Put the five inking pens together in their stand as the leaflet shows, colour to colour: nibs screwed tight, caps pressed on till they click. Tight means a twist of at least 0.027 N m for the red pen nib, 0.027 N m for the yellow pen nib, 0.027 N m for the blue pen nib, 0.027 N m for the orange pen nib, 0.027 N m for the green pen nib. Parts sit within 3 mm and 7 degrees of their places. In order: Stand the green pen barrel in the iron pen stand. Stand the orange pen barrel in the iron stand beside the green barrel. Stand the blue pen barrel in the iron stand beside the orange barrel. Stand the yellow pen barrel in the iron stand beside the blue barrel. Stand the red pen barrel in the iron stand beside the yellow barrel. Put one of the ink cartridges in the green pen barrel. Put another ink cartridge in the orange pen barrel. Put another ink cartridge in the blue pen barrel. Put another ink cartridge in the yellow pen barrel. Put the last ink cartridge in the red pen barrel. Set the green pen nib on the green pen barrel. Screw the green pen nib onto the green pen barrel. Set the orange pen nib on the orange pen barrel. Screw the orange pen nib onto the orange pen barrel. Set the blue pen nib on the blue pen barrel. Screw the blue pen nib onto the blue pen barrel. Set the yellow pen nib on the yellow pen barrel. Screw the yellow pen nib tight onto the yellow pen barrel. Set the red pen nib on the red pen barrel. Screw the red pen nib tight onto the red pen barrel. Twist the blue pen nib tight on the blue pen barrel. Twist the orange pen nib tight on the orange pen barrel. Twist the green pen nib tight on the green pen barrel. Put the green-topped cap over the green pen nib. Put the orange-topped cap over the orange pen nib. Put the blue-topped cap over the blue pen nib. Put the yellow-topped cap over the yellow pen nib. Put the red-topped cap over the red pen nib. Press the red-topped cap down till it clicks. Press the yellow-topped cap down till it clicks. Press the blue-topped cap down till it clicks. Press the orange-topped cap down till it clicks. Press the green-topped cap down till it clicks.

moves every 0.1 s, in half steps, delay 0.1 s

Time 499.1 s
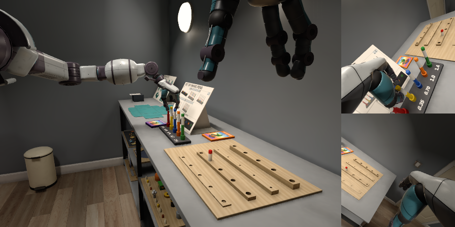C514 R529503326500600500593500537119t521486652i530630654m506630655e439451221 L501568559503600503402502520015t521468653i523418655m509446584e364516543

Lm500500506
hold
Lm500500503
hold
hold
L500484500
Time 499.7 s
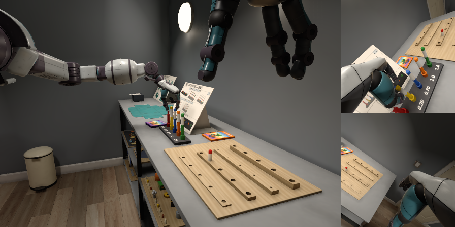C514 R529503326500600500593500537119t521486652i530630654m506630655e439451221 L501568559503600503402502520016t521468653i523417655m509446593e364516543

L500468500
L500448498
L504444488e503478505
L513446463
L523458435
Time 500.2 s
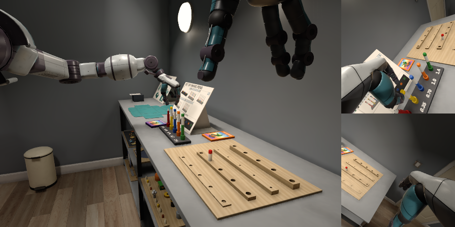C514 R528503327500600500593500537119t521486652i530630654m506630655e439450221 L501557556503600503402503520016t521468653i523417655m509446593e364512543

L532476410
L538488398
L539500392
L537504392498500500500e535510495
L537508392e539512493
